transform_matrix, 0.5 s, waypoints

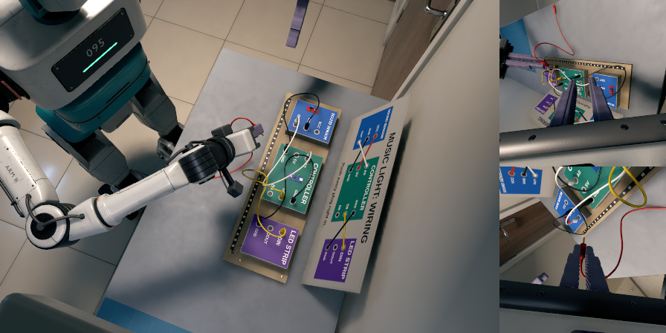R 485 133 191, -4 74 -67, -61 -55 -57, 10. L 417 365 247, 24 -62 -74, -30 68 -67, 23. Camera 732 -214 1071, -21 28 -94, 78 63 2
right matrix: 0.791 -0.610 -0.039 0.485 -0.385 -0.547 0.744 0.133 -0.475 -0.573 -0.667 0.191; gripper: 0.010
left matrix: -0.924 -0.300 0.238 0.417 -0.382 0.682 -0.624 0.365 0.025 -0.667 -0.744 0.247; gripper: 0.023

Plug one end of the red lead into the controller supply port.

right matrix: 0.262 -0.965 0.003 0.539 -0.600 -0.160 0.784 0.172 -0.756 -0.207 -0.621 0.165; gripper: 0.000
left matrix: -0.924 -0.300 0.238 0.417 -0.382 0.680 -0.626 0.365 0.026 -0.669 -0.743 0.246
